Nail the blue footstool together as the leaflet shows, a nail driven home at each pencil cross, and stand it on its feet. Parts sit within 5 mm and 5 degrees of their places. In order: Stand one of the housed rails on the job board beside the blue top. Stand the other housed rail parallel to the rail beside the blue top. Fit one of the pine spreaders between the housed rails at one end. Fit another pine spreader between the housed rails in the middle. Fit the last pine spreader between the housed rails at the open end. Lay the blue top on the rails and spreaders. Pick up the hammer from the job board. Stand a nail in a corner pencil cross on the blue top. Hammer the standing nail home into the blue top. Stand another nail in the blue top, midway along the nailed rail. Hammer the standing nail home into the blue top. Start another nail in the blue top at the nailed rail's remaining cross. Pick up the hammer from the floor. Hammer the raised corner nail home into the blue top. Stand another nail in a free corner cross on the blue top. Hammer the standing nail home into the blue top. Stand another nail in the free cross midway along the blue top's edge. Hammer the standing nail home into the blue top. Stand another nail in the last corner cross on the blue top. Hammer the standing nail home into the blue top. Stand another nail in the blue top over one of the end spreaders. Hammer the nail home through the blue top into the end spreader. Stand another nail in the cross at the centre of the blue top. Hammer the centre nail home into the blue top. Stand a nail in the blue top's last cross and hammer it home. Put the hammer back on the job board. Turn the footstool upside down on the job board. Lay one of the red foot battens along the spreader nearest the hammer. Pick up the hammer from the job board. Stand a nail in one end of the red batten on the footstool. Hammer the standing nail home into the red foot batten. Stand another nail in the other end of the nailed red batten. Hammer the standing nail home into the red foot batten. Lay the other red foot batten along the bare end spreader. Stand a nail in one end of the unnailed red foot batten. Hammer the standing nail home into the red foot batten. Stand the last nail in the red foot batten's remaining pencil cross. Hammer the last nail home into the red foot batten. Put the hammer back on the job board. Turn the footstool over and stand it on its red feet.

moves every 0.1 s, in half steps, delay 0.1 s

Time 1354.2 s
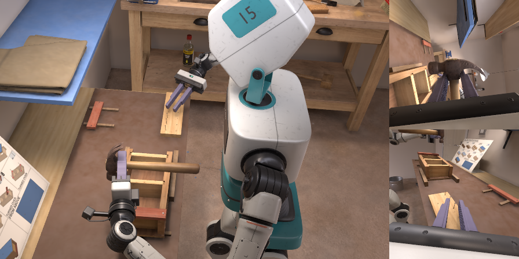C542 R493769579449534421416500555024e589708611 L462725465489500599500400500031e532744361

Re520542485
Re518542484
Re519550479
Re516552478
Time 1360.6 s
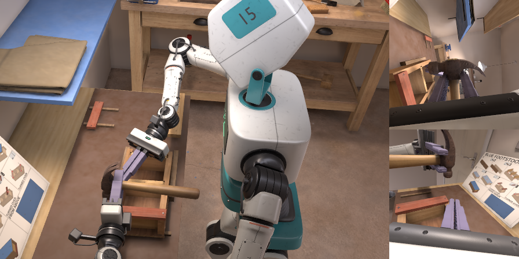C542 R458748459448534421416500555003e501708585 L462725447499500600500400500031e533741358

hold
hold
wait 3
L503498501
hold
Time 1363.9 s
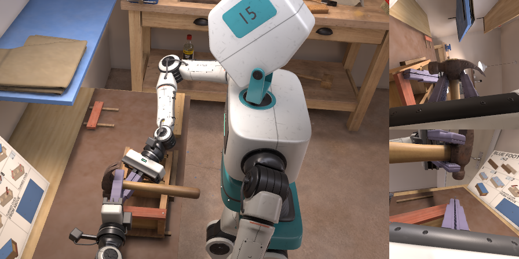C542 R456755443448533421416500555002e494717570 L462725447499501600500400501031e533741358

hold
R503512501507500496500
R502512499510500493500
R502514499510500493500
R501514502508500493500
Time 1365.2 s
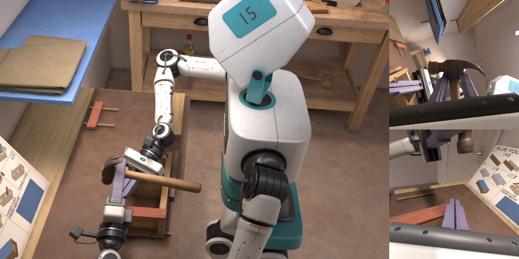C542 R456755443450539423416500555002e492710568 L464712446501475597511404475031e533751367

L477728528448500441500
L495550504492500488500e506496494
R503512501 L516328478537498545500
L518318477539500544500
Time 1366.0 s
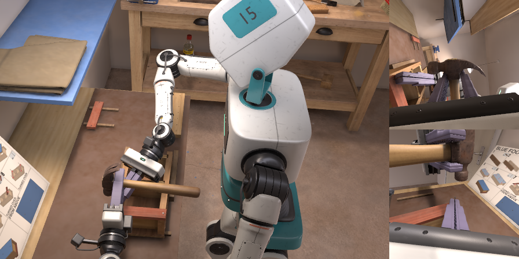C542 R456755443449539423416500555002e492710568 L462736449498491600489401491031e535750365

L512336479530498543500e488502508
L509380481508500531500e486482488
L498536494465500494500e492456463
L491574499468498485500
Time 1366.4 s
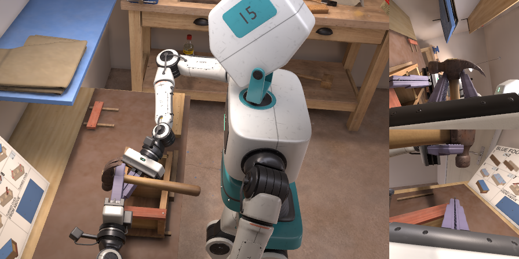C542 R456755443449539423416500555002e492710568 L463723446499494600503400494031e534746361

L494528500487498493500
hold
hold
L508438498530502514500
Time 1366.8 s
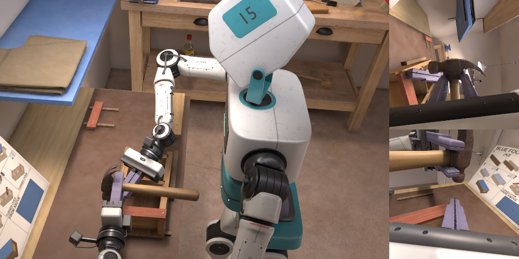C542 R456755443450539423416500555002e492710568 L462727447498500600500400500031e534744360

L515388495552504525500
L513418496539502517500
L503496501508502499500
L485642517470500464500e515488481
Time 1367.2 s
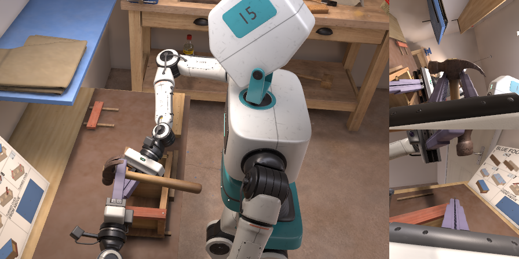C542 R456755443450539423416500555002e492710568 L464713446501476597510403476031e534751366

L477730526448500443500e513480475
L495550504490500488500e506496494
R504512499503498497500 L514336479534498542500e490510514
L516322478539500542500e486512517
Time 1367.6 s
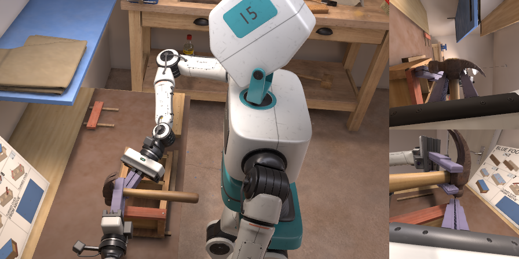C542 R456755443450539423416500555002e492710568 L463721447499481598503402481031e535751365

L508450493511500513500e493502504
L484634516473500467500e515492487
L477730526450500442500e511486482
L497546503492500488500e505498496
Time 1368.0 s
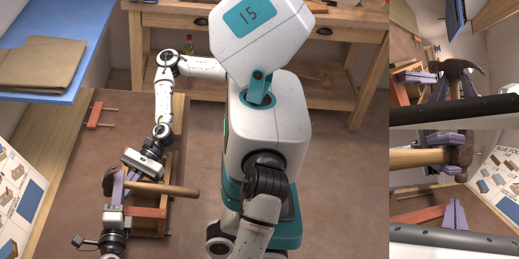C542 R456755443449540423416500555002e492709568 L462736449499492600489401492031e535750364

L512344479530498541500e492504507
L507380481510500530500e486482488
L496530495466500498500
R501512502 L491570497469498487500
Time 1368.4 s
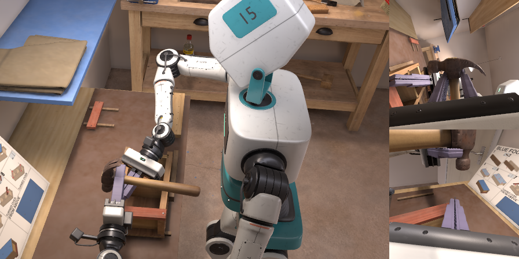C542 R456755443450539423416500554002e492709568 L463724447499494600503400494030e534746361

hold
hold
L500498500498500501500
L498498501
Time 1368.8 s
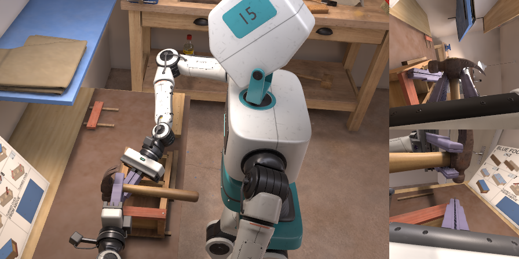C542 R456755443450539423416500554002e492709568 L462727446499500600500400500030e534744360

hold
R500500500500500500500
hold
hold
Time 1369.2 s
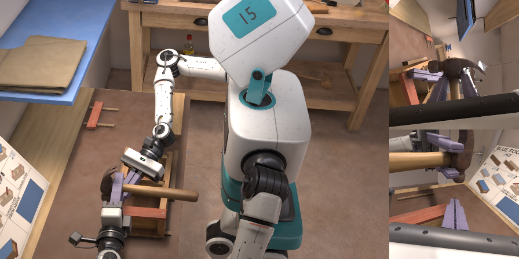C542 R456755443450539423416500554002e492709568 L462727446499500600500400500030e534744360

hold
R500500500500500500512
hold
hold
hold
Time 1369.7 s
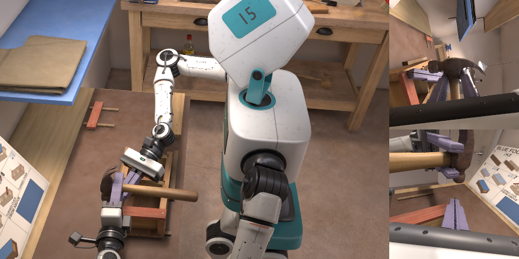C542 R456755443450539423416500554014e492709568 L462727446499500600500400500030e534744360

hold
R503498503
R509492508
R519486526
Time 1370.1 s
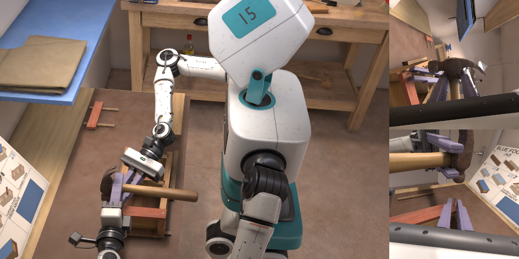C542 R457754444450539423416500554014e492709569 L462727446499500600500400500030e534744360

R527484544500500500503
R530490568
R530498587500500500504
R529504598
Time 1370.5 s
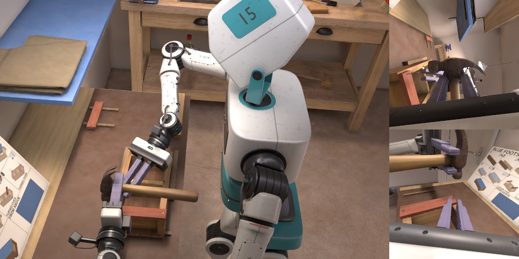C542 R463752458450539423416500555015e499706582 L462727446499500600500400500030e534744360

R528506600498498501505
R528508602
R528508602498500501500
R528508602
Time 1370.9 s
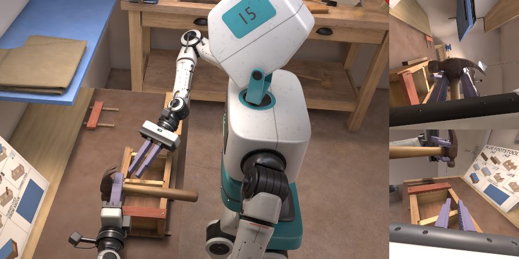C542 R469753480450538422416500554020e519705602 L462727446499500600500400500030e534744360

R528510602498500501504
R526508603
R527510605
R527508605
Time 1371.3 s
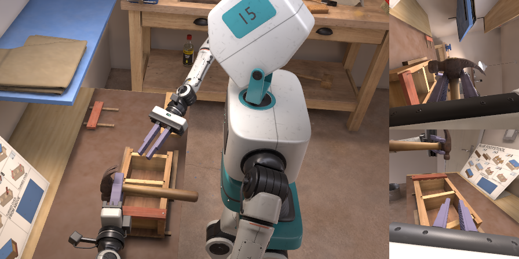C542 R475755503450537422416500555024e546702614 L462727446499500600500400500030e534744360

R526506603499500503500
R526506601
R528512602e610508495
R527512605e591498488
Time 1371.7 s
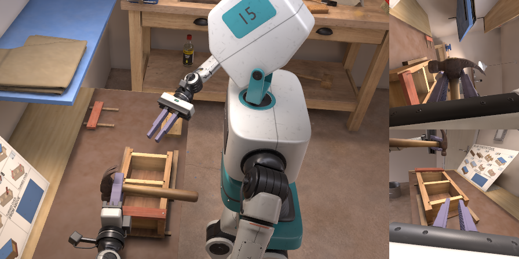C542 R481757525449536422416500555024e573701615 L462727446499500600500400500030e534744360

R527510605500500500500
R525508605498500501500
R525508605
R525508605
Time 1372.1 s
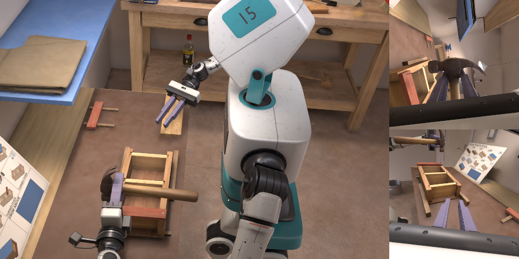C542 R487758547449535422416500555024e588701612 L462727446499500600500400500030e534744360

R526510603498498501500
R523518593
R518530578
R510542551
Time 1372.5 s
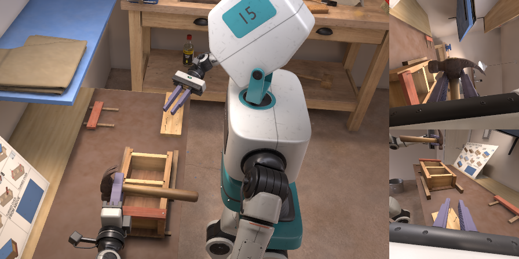C542 R492762567449534421416500554024e591701611 L462727446499500600500400500030e534744360

R503548524
R501534508
hold
hold
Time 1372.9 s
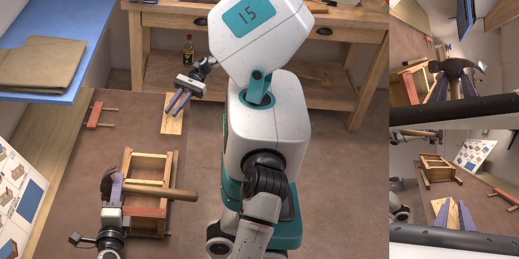C542 R493769570449534421416500554024e587702612 L462727446499500600500400500030e534744360

hold
R500500500500502500500 L500480466501500548500
L498464434501500596500
R502500499 L498466434500500611500
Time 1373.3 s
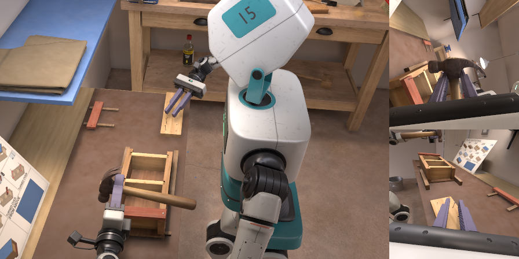C542 R493769570449534421416500555024e588702612 L462724439499500600535406500030e534746361

L497474451498500612500e487518519
L498476461498500614500e482518523
L498478467500500607500e481518525
L498488482500500565500
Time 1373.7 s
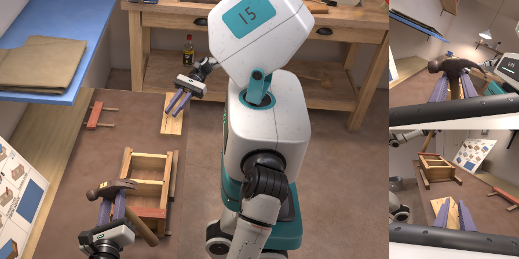C542 R493769570449534421416500555024e588702612 L461719430499500600593463501030e531750366

L500498494499500523511
hold
hold
hold
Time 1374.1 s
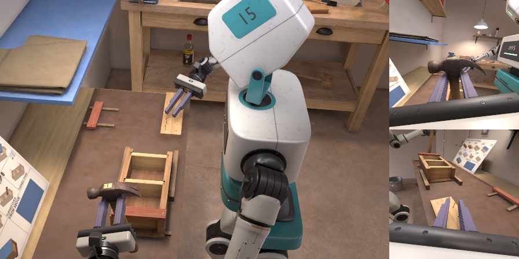C542 R493769570449534421416500555024e588702612 L461719429499500600596473501042e530750367

L500496500500500500460
L500496500500500500460
L500498500500500500460
hold
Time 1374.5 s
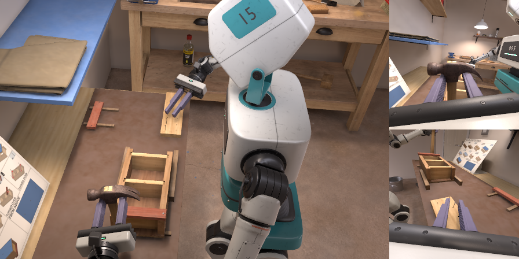C542 R493769570449534421416500555024e588702612 L461719429499500600596473501042e530750367

hold
L500496500500498500467
L501498504499500492500
L503504516499500452500
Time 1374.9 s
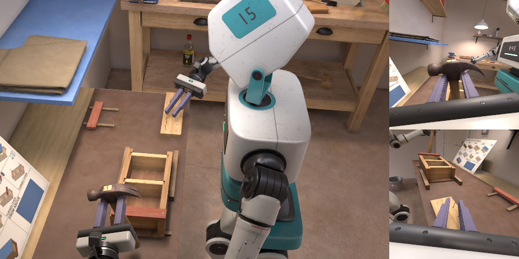C542 R493769570449534421416500555024e588702612 L461719429499500600595470501033e530750366

L503512529501500410500
L503518537503500390500
L503520543502500388500e515478474
L504528560500500389500e510478478
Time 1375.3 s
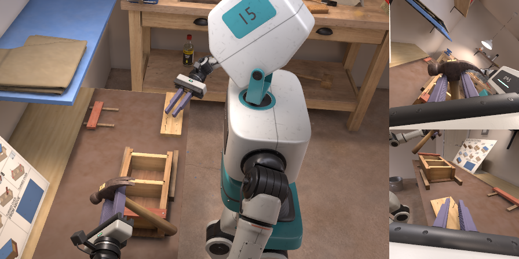C542 R493769570449534421416500555024e588702612 L462723437499500600548412500033e533746361

L505532568501498397500
L502520547500498435500
hold
hold
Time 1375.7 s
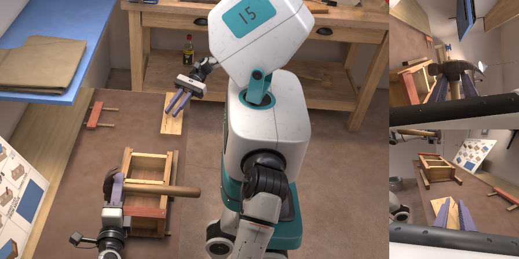C542 R493769570449534421416500555024e588702612 L462727447499500600500400500032e534744360

hold
hold
hold
L504434505530494516500
L506382506553490529500
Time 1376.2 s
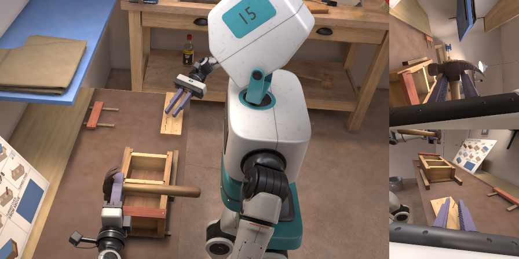C542 R493769570449534421416500555024e588702612 L462722447497492600505400492032e535747362

L508412504538492521500
L501492504508496499500
L485642517473500460500e521486479
L481732525453500439500e514476472
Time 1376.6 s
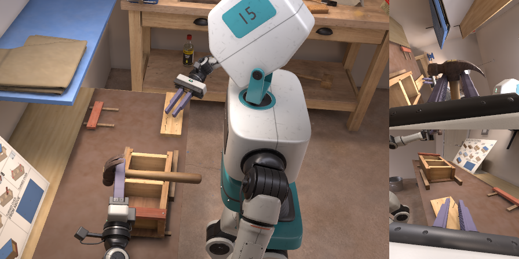C542 R493769570449534421416500555024e588702612 L462724449492485599503401485032e538751364

L497550503490500488500e506496494
L515334481529498545500e488510514
L517318480535500545500e482512516
L511448494508502512500
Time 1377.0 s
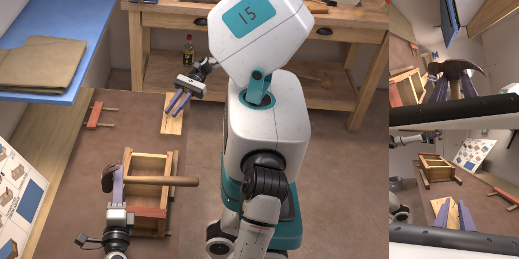C542 R493769570449534421416500555024e588702612 L463713448494476597514404477031e536752366

L488636516471500463500
L478732524453500439500e516482476
L497550503492500488500e506496494
L515334481531498545500e490510514
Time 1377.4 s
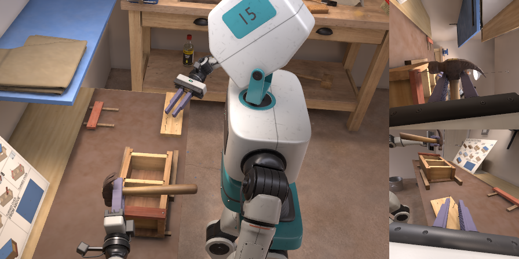C542 R493769570449534421416500555024e588702612 L461735450492492599494401491031e538750364

L516318478535500545500
L509448495508502512500
L486636517474500464500
L479732526453498439500e514484479
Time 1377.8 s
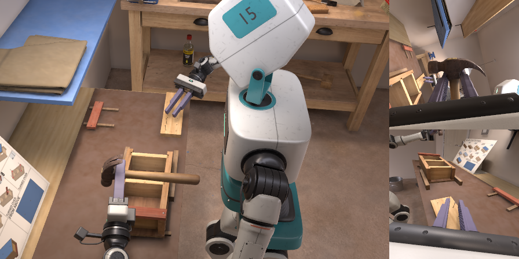C542 R493769570449534421416500555024e588702612 L462725449493486599502401487030e537751364

L497548503492500488500e508494493
L517336480531498545500e492508513
L516318478537500545500
L510448493509502514500
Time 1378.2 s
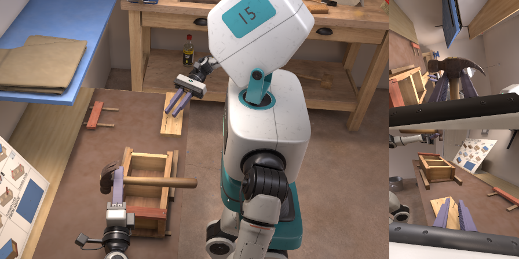C542 R493769570449534421416500555024e588702612 L463714448494478597512403479030e537751365

L488634516475500466500
L479732526453500439500e512484479
L497546503492500488500e504496492
L514342479527498544500e494504506
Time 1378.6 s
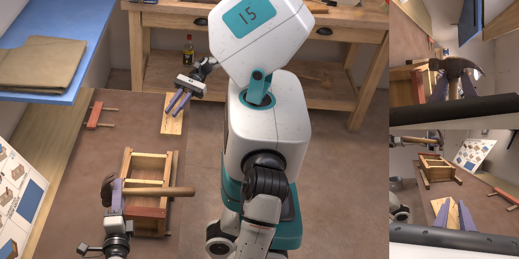C542 R493769570449534421416500555024e588702612 L461736450492493599493400493030e538750363

L512382479512500530500
L506536492470500493500
L499576496472498484500
hold
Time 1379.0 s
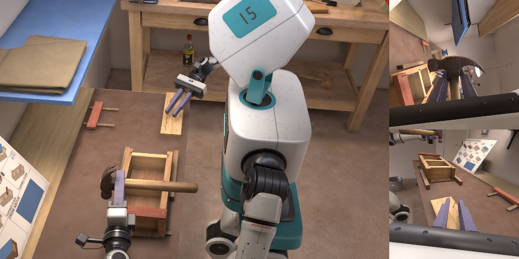C542 R493769570449534421416500555024e588702612 L462729447492498600500400498029e538746359

L500500500
L501498502498500501500
L500498500
hold
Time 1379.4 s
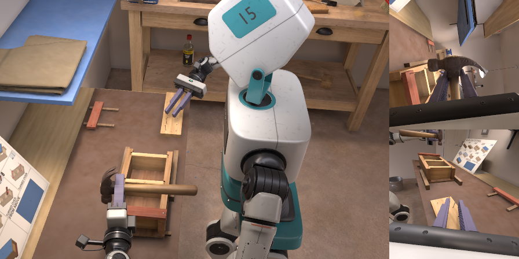C542 R493769570449534421416500555024e588702612 L462729447492500600500400500030e538745359

L505494494501500508500
L518480465496500547500
L532466435493500590500
L534466435491502610500e530518507
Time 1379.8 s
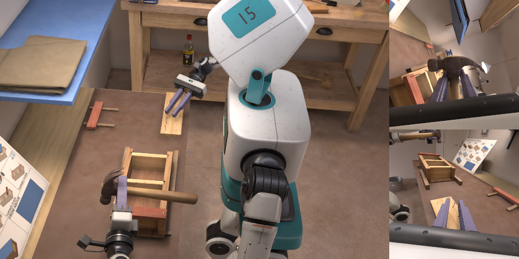C542 R493769570449534421416500555024e588702612 L466726440491500600535406503030e543746359

L528472449490502612500e514526519
L521478460490500612500e505532528
L519482467492500606500e499532530
L511488482496502566500e496520520
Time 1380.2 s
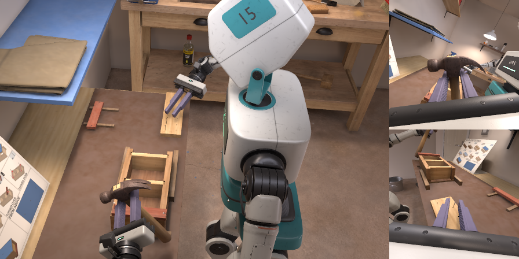C542 R493769570449534421416500555024e588703612 L471721430491500600592463508030e545753364

L503496495499502523511
hold
hold
hold
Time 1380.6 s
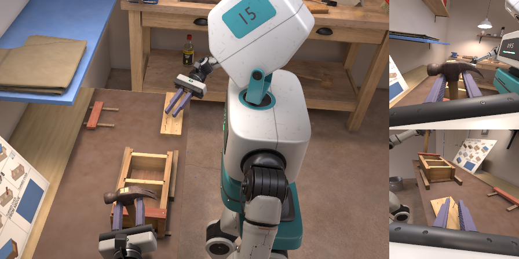C542 R493769570449534421416500555024e588702612 L471721429492500600596473508041e544753365

L502498499500500500460
L502498499500500500460
hold
hold
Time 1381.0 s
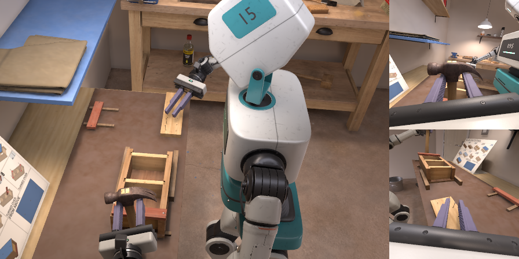C542 R493769570449534421416500555024e588702612 L471721429492500600596472508032e544753365

hold
L501498502500500500500
L499498503501500491500
L492504515504500453500
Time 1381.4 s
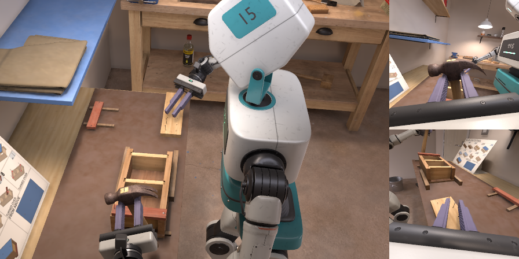C542 R493769570449534421416500555024e588702612 L471721429492500600595470508031e544753365

L486512530508500412500
L481518540510500392500
L478520545510500388500e491464471
L471526560509500388500
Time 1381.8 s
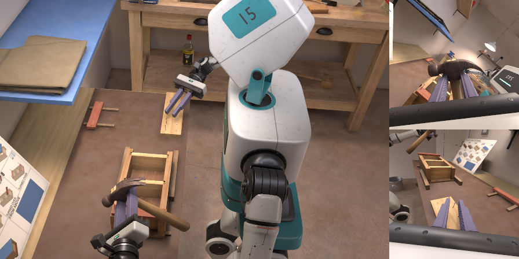C542 R493769570449534421416500555024e588702612 L467725437492500600548413503031e543747359

L465532570508500394500
L475522548505498436500
L491506518502498479500
hold
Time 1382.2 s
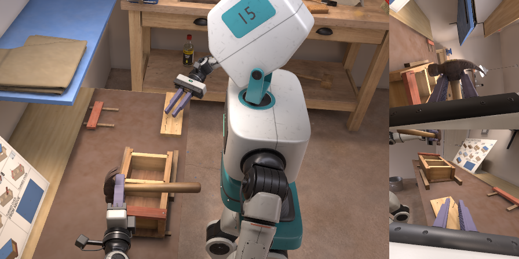C542 R493769570449534421416500555024e588702612 L462730447492500600500400500031e538745359

hold
L510504524506500500500
L519514546513500500500
L526534557517500501500
